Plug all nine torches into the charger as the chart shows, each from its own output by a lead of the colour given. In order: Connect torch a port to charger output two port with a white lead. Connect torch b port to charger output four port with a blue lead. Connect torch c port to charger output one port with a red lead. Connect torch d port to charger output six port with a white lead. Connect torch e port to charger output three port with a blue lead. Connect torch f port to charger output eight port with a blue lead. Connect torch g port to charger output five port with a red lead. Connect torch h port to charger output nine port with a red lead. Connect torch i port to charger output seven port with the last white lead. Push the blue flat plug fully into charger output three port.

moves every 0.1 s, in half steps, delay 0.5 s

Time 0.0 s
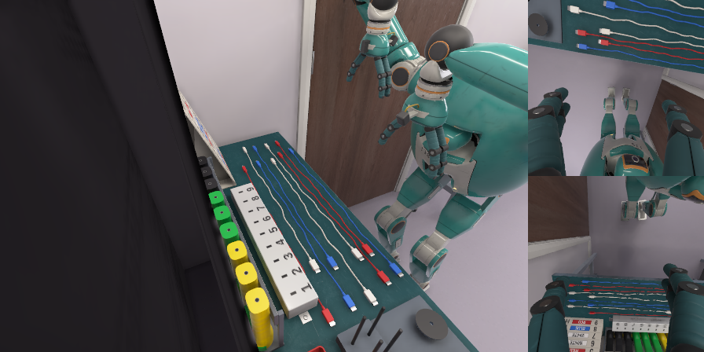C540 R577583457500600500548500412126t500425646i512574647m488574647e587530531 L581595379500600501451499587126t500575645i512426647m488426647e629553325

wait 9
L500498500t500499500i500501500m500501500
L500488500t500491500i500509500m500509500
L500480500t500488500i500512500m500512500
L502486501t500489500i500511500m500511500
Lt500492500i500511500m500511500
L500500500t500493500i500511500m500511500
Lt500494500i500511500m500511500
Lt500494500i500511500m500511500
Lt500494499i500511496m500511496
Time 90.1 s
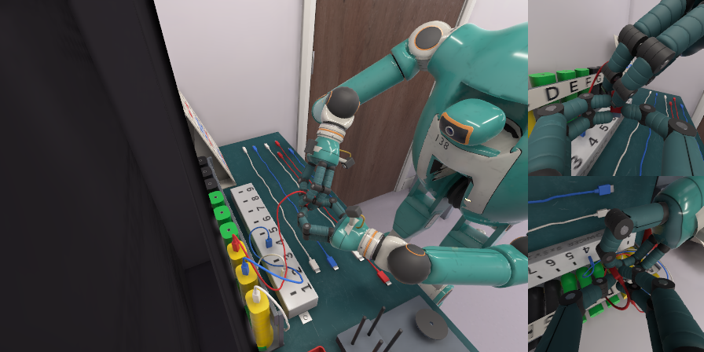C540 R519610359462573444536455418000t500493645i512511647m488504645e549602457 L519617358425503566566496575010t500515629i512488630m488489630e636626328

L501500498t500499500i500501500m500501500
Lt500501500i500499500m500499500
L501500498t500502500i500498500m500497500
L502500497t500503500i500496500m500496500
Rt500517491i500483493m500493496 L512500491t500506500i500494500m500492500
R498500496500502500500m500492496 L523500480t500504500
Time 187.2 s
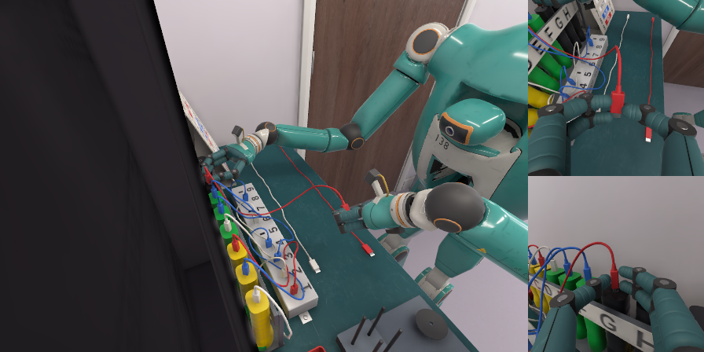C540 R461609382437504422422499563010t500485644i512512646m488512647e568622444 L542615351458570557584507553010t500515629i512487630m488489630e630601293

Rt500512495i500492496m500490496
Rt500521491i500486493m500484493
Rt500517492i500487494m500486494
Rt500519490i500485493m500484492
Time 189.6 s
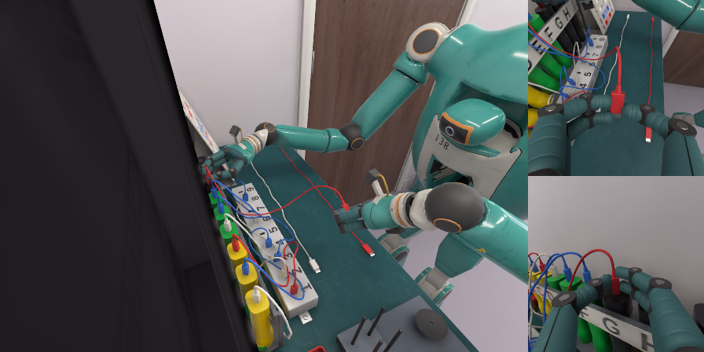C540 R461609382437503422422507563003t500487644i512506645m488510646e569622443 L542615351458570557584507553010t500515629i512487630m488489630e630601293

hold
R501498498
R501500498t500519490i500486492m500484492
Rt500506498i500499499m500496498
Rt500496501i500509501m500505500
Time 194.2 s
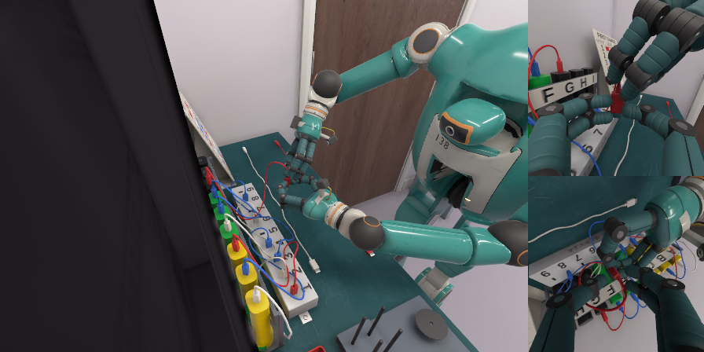C540 R512609383459573445525452416022t500480646i512520646m488519647e553601479 L510617381432502573573497568010t500515629i512488630m488489630e623620333

Rt500505500i500495500m500494500
Rt500505500i500494500m500494500
Rt500501499i500498499m500497499
Rt500511494i500490495m500492496
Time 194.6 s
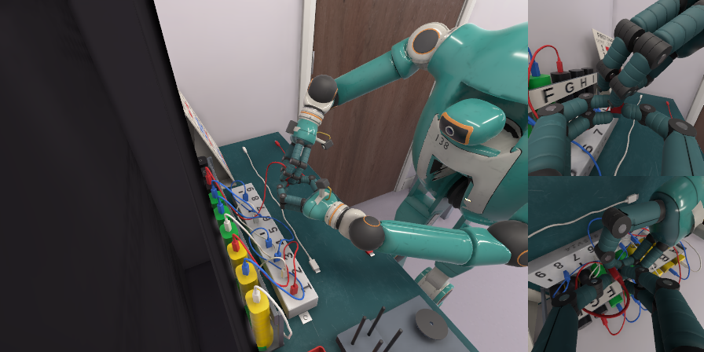C540 R509611382458573445525452416010t500486646i512514647m488513647e553601478 L510617381432502573573497568010t500515629i512488630m488489630e623620333

Rt500522487i500481490m500485491
Rt500530481i500474487m500478488
Ri500475487m500482490
hold
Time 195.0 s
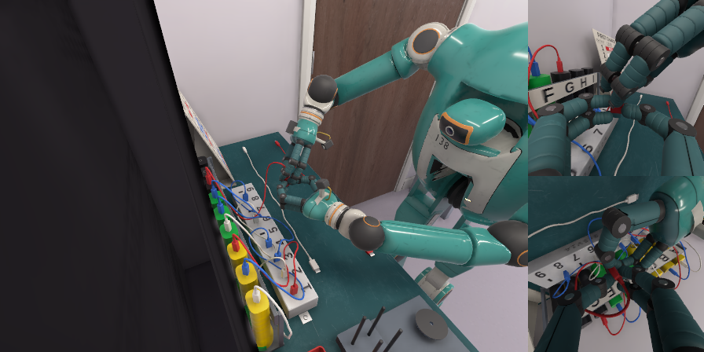C540 R510611382458573445525452416001t500491646i512511648m488507647e553601478 L510617381432502573573497568010t500515629i512487630m488489630e623620333

Rt500526483m500486492
Lt500494498i500507496m500504498
Lt500498499i500502498m500502499
L501500498t500501500i500499500m500499500
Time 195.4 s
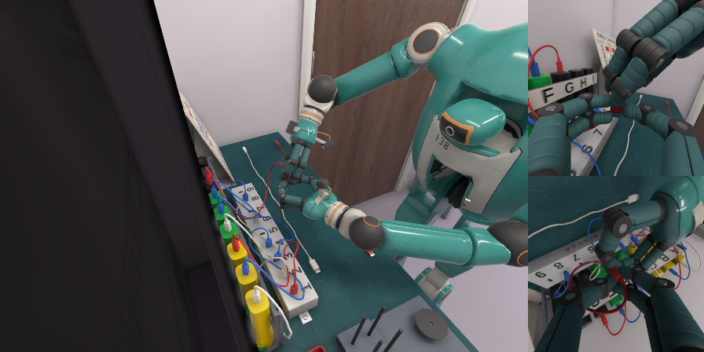C540 R509611382458573445525452416000t500494644i512511647m488499643e553601478 L510617381432502573573497568010t500515629i512488630m488489630e623620333

Lt500502500i500498500m500498500
L501500498t500503500i500497500m500496500
L508500493t500504500i500496500m500495500
Rt500521487i500479490m500489494 L518500484t500504500i500495500m500493501
R495502493500504500500t500516492i500483493m500494497 L532500469
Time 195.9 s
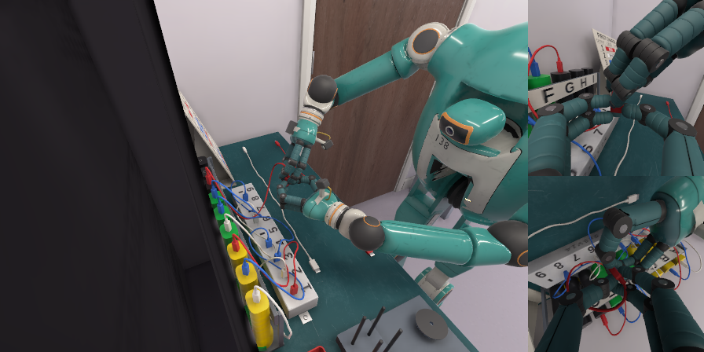C540 R509611382458573445525452416000t500495644i512511647m488499643e553601478 L510617381432502573573497568011t500516629i512487631m488489630e623620333

R488502486500508500500t500511495i500487495m500498499 L545498456497502498500t500501500
R479502476500514500500m500497499 L557500450491504493500
R469504468500520500500 L565500449483506489500e549502424
R462506460498522499500 L571500452477506484500e548490416
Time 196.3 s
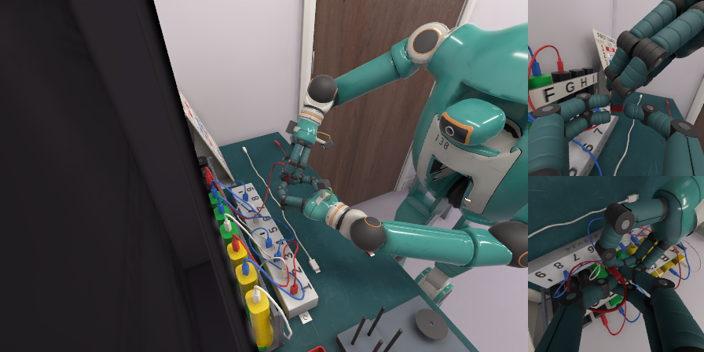C540 R509611382458573445525452416000t500495644i512511647m488499643e553601478 L511617380432502573573497568019t500519629i512483631m488485630e625621332

R459506455498524499500 L576502455472508481500
R461510456500524500500 L576502458470510479500
R464518462500522500500t500515492i500484493m500493497 L575504457469510478500
R472526471500518500500t500518490i500482492m500491495 L573502458466510478500
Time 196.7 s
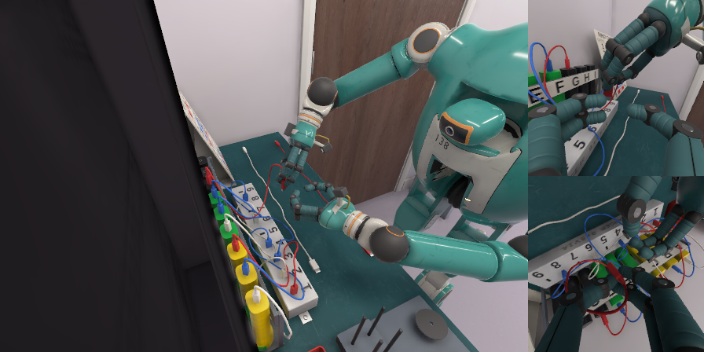C540 R506611378454573449518451415000t500494644i512511647m488501644e551602471 L522617371433509574574498567024t500521629i512480631m488480631e635623320

R482538481500512500500t500513493i500486494m500495497 L573502458469510478500
R489550491499506502500t500512494m500496498 L573502458469510478500
R497560498 L572502460469510478500
R500558500 L567504463470510479500
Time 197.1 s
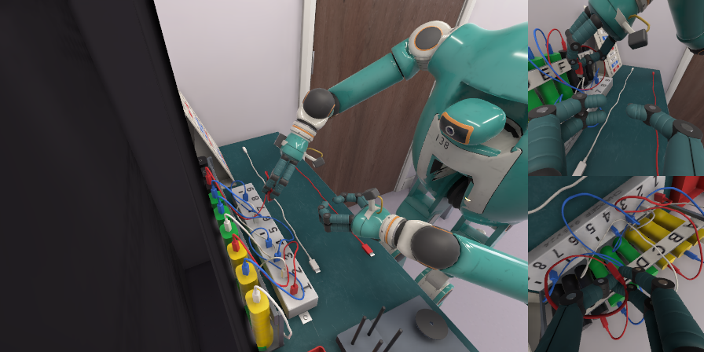C540 R497614369447573457503451413000t500494645i512511647m488501644e549602457 L539618360440534573578501563024t500521629i512480631m488480631e644618302

R502550501500500500500 L559502467475508483500
R500536500 L544502476481506488500
R500524500 L528502487487504490500
R500512500 L512500494
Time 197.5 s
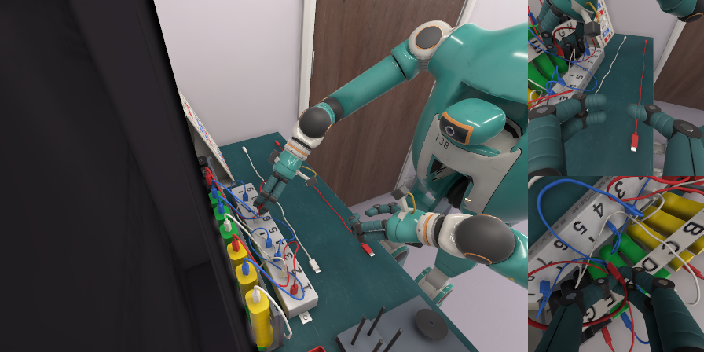C540 R493623366443573462496451413000t500494644i512511647m488500644e551606455 L555619350453560564582504557024t500521629i512480631m488480631e649609289

hold
hold
L500500500
hold
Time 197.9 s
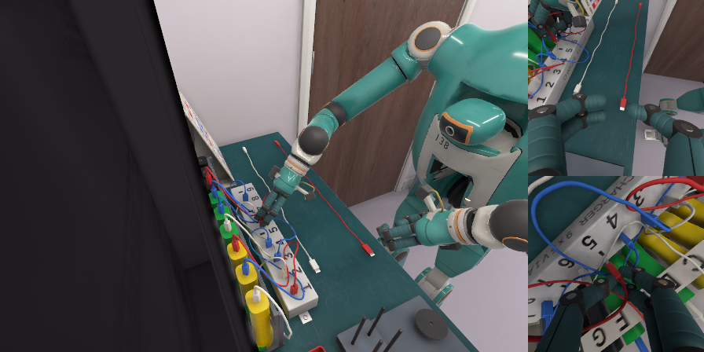C540 R493633366443573462496451413000t500494644i512511647m488500644e554609455 L568620343464576554585504552024t500521629i512480631m488480631e652603283

R503508502498498499500
R506514505495498496500
R502514504
R494508501
R494506498
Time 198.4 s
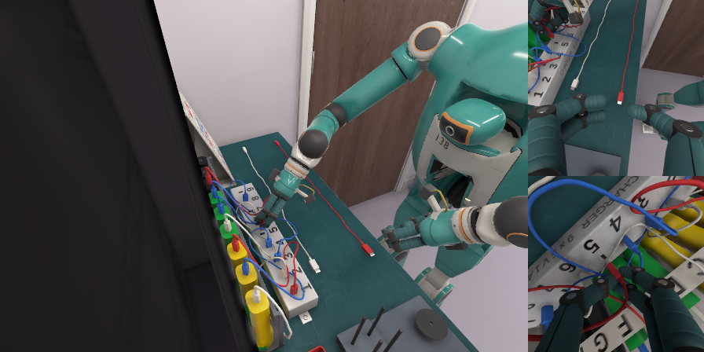C540 R493634366443573461496451413000t500494644i512511647m488500644e554609455 L568620343464576554585503552024t500521629i512480631m488480631e652602283

R494504498
R498506499
R502506501
R502508501
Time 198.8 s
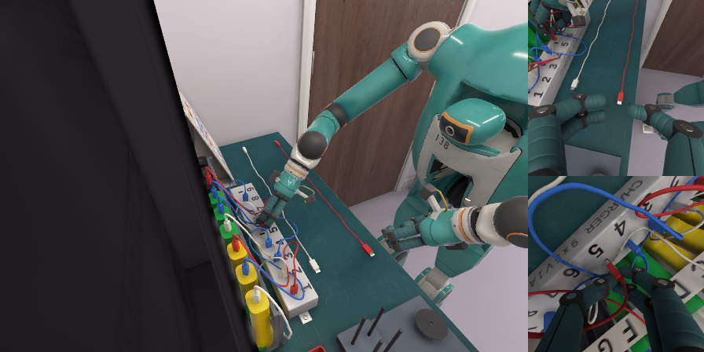C540 R493637367445573460496449414000t500494644i512511647m488500644e555610457 L568620343464576554585503552024t500521629i512480631m488480631e652602283

R499508502
R499510502t500515492i500484493m500493497
R500512503t500518490i500481492m500491495
R500512503t500520488i500479490m500489494
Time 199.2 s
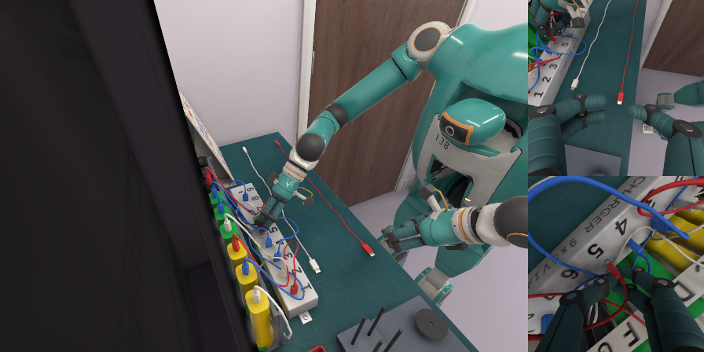C540 R493637366445573459496449414000t500494644i512511647m488500644e555610456 L568620343464576554585503552024t500521629i512480631m488480631e652602283

Rt500522486i500477489m500487493
Rt500524484i500474487m500485491
Rt500525483i500473486m500484491
hold
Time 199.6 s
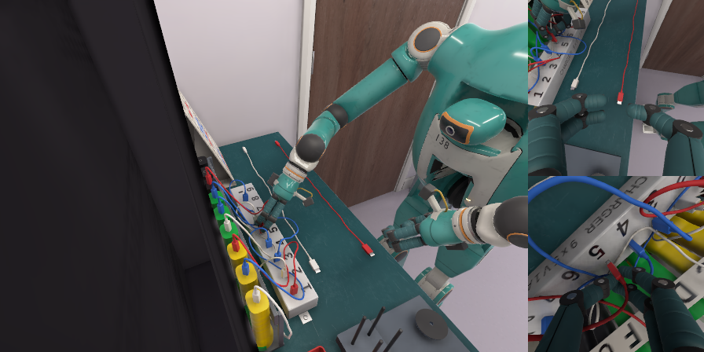C540 R493638366444572459496449414000t500495644i512512647m488500644e556611457 L568620343464576554585503552024t500521629i512480631m488480631e652602283

hold
R497514500499498494500
R497518500497496490500
R496522502
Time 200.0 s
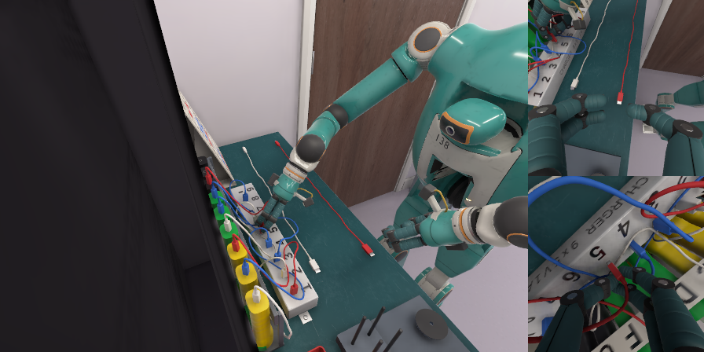C540 R493638366444572459496449414000t500496643i512512647m488499643e556611457 L568621343464576554585503552024t500521629i512480631m488480631e652602283

R499524502
R500524503
R500522503
R500512503
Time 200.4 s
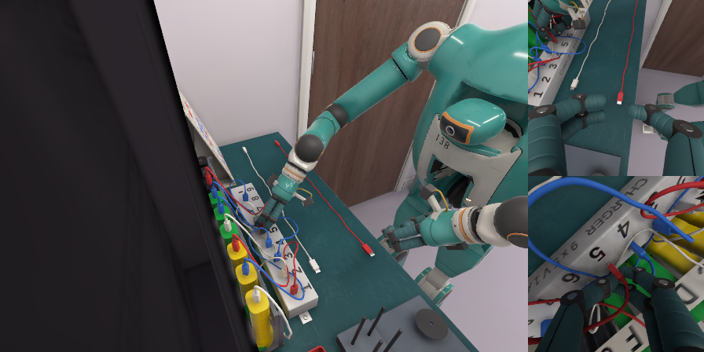C540 R493639366447573457496447415000t500497643i512512647m488499643e555610457 L568620343464576554585503552024t500521629i512480631m488480631e652602283

R500502503
R499500502
hold
R500502500500500500500
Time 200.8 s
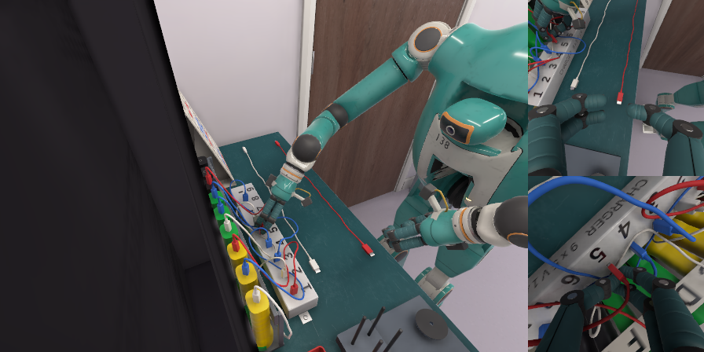C540 R493640366448573456496447416000t500498642i512513647m488499643e556610457 L569620343464576554585503552024t500521629i512480631m488480631e652602283

hold
Rt500519489i500476489m500489494
R499500502497498498500t500513493i500481492m500493497
R499498502494496495500t500509496i500485494m500497499
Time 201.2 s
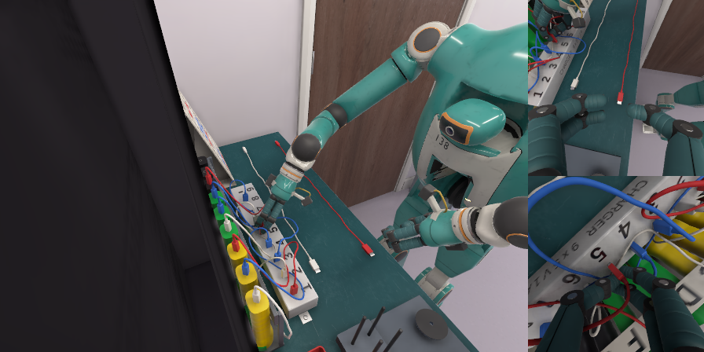C540 R493639366448574457496447415000t500497642i512513647m488499643e555610457 L568620343464576554585503552024t500521629i512480631m488480631e652602283

R497500500
R498504499
R500510500
R500516500
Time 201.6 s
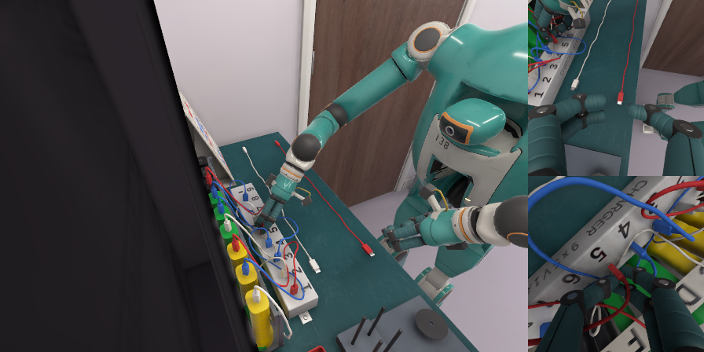C540 R493639366449574456496446416000t500497643i512513647m488499643e555610458 L568620343464576554585503552024t500521629i512480631m488480631e652602283

R500522500t500513493i500482493m500493497
R501528498t500515491i500480491m500491495
Rt500518490i500477490m500488494
R502524501t500519488i500475488m500486492
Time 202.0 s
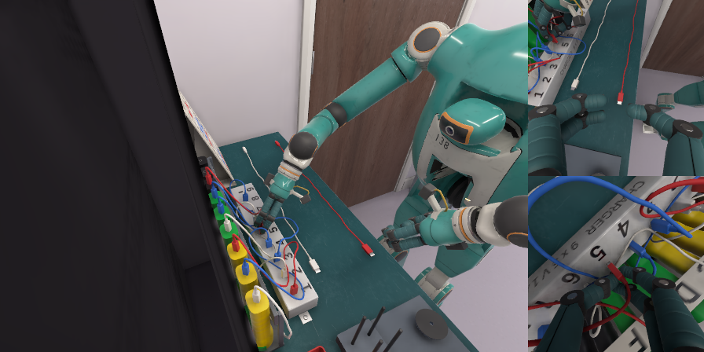C540 R492639367450573453496445417000t500496644i512513647m488500644e555610458 L568620343464576554585503552024t500521629i512480631m488480631e652602283

R502508501t500522486i500473487m500484491
R502498501t500523485i500472486
R500498500m500484491
hold
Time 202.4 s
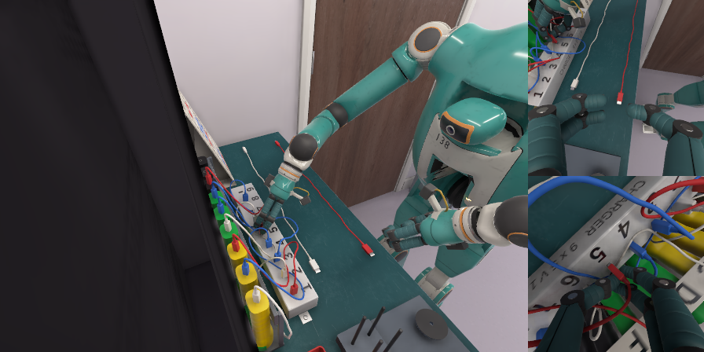C540 R492641366450573453497444417000t500498643i512513648m488500644e556611458 L569621343464576554585503552024t500521629i512480631m488480631e652602283

hold
Rt500518489i500476489m500488494
Rt500515491i500478490m500491495 Lt500499500i500501500m500501500
Rt500508495i500485493m500498498
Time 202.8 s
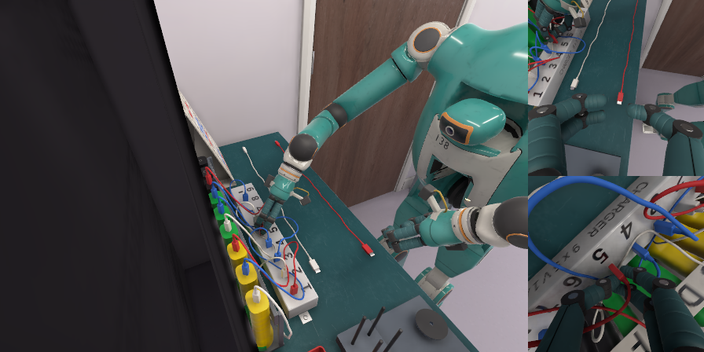C540 R492640366451574454496445417000t500498643i512513648m488499643e556611458 L568621343464576554585503552024t500521629i512480631m488480631e652602283

Rt500493500i500498497m500511501
R501502498t500482502i500507499m500520503
R502502497t500481503i500508499m500521504
R504500495t500482503i500509500m500518504
R504500498t500487501i500504500m500509501
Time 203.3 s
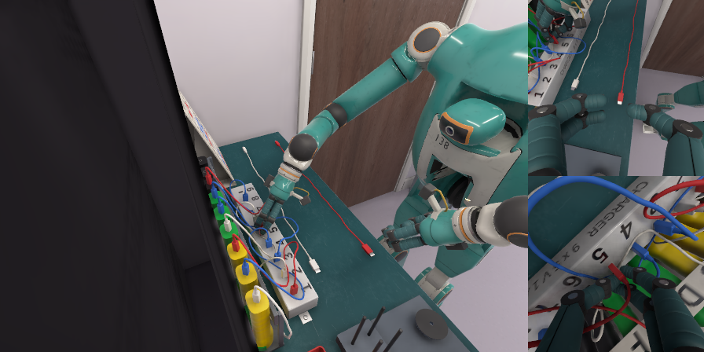C540 R492640366451574454496445417000t500497643i512513648m488500643e556610458 L568620343464576554585503552023t500521629i512481631m488481631e652602283

R511496506t500490501m500502500 L499502502497502498500
R521488519t500492501 L499504504494502498500
R528476539500502497500 L497504508491502495500
R532466556499506494500t500500501i500496500m500496500 L496506512488502493500
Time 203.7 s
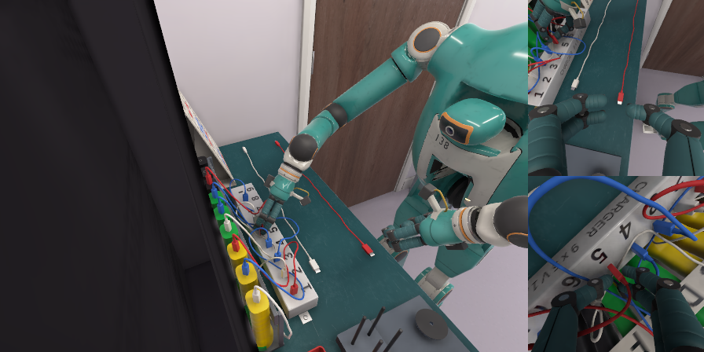C540 R493640366450573453496445417019t500482645i512519646m488517646e556610458 L568620343464576554585503552022t500520629i512481631m488481631e652602283

R528468578500514490500t500509500i500495500m500494499 L494508513485502490500
R520472594498520486500t500511500m500493499 L496510515483504489500
R511478603498524483500t500507498i500495499m500494498 L496508515483504489500
R506482606496526482500t500516493i500485495m500484495 L495508516485504490500
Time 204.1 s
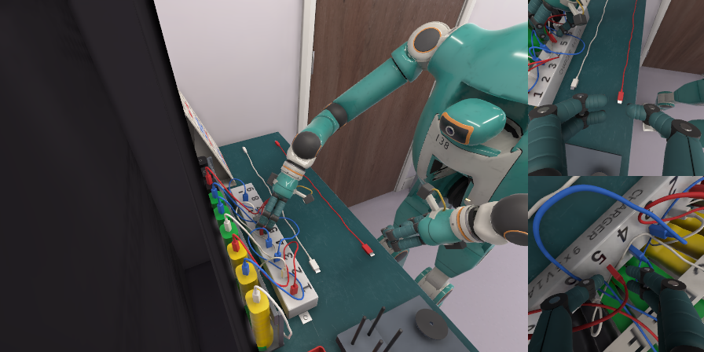C540 R496637368451574454496445417032t500473645i512522646m488522647e556611462 L568621344466578552586504551022t500520629i512481631m488481631e649601283

R503484609496528482500t500504498i500497499m500498499 L494510513483504489500
R503484609498528480500t500511497i500493498m500494498 L494510513483502489500
R503484609498528480500t500494504i500507503m500507503 L495508516482502491500
R503484609498528480500 L493510515482504491500
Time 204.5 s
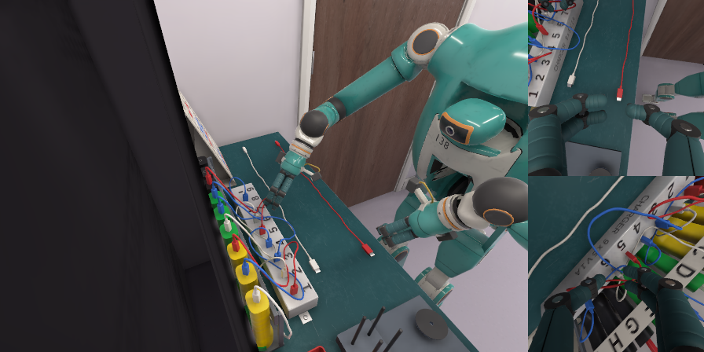C540 R502630386451577458482445419020t500480646i512517646m488518646e560610476 L567623346473586543587503548022t500520629i512481631m488481631e641598285

R504486608499526482500 L494510513483504489500
R504490608500526480500e527486549 L496510515483504489500
R503502606503524480500 L496514512485504490500
R504514605506524479500 L497522510486504492500
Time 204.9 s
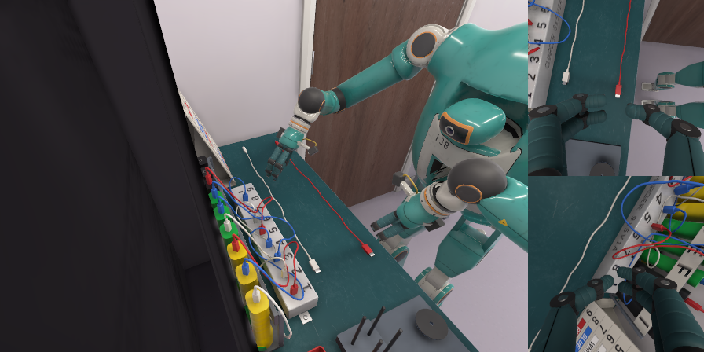C540 R503627411455582466458447427002t500490642i512509644m488510644e565607491 L566625349480593532589503546022t500520629i512481631m488481631e631595288

R505524603507522478500 L497528508488502493500
R505534603510520477500 L496536505488502493500
R507536602511518476500 L499542504489502494500
R505538603511520476500 L500546500491502495500
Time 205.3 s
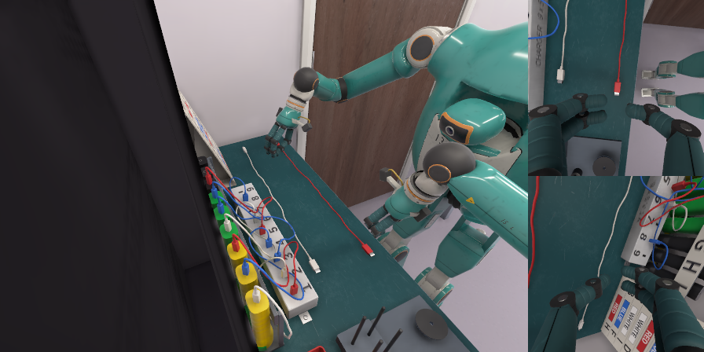C540 R504624435461588474437454438015t500483645i512515647m488516647e572604502 L565627352488597520590502543022t500520629i512481631m488481631e623592292

R504540602513520477500 L500548500491502495500
R506540596513518477500 L499546502491502495500
R504542582510516480500 L499542502491502495500
R504542567507512485500 L500538500491502495500
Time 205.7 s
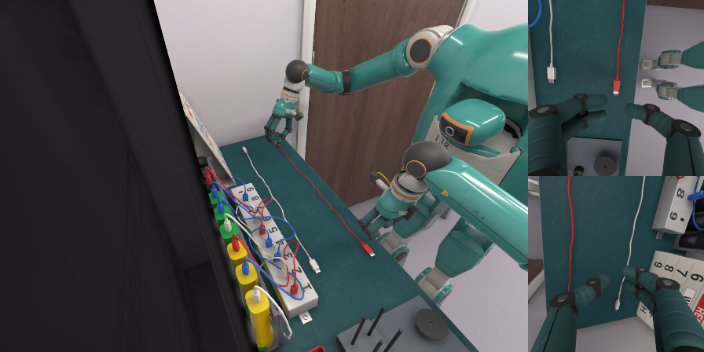C540 R506631461476596486419472448015t500483645i512515647m488516647e578600510 L565635353495599510591501541022t500520629i512481631m488481631e619593296

R503536541505508491500 L500528500
R501526518 L500518500497500498500
R501514506 L500508500498500499500
R500506503
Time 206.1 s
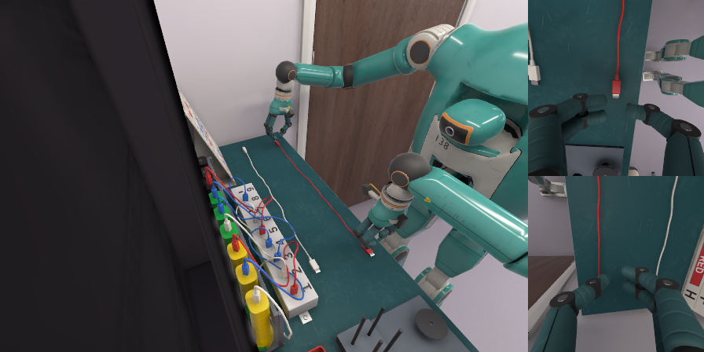C540 R508639480490599495410488458015t500483645i512515647m488516647e580597514 L565644354498600504592500539022t500520629i512481631m488481631e618596300

hold
R500500500501500498500
hold
hold
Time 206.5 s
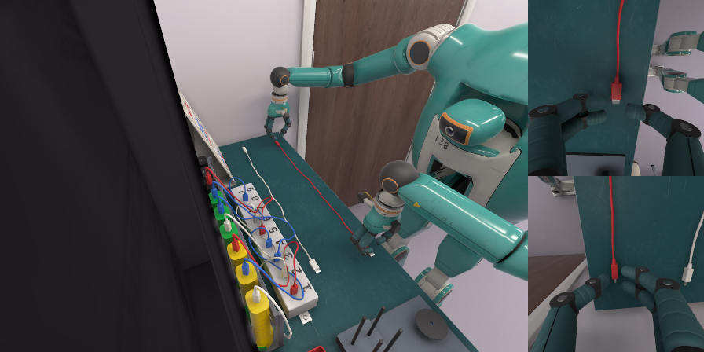C540 R509646488495600498408495462015t500483645i512515647m488516647e581597515 L565650354501600500592499539022t500520629i512481631m488481631e617597302

R501516498 L500516503
R501530498500498500500 L501530506500502500500
R500530500 L499530504
R500520500 L499522502
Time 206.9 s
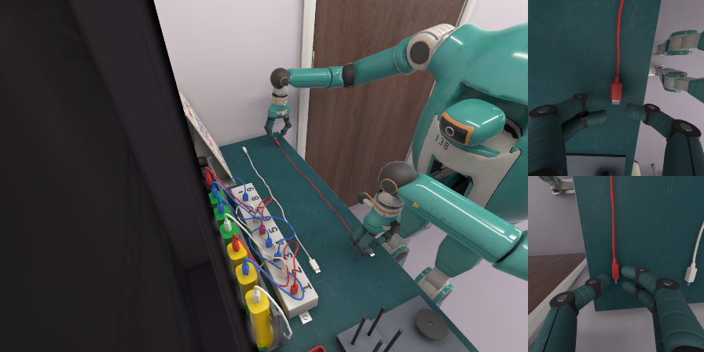C540 R509646489496600499408496462015t500483645i512515647m488516647e581597515 L565650354501600500592500539022t500520629i512481631m488481631e617597302

R500514500 L500518500
R500510500t500504500i500496500m500496500 L500514500t500496500i500504500m500504500
R500506500t500505500i500495500m500495500 L500508500t500495500i500505500m500505500
R500506500t500505500i500495500m500495500 Li500505500m500505500
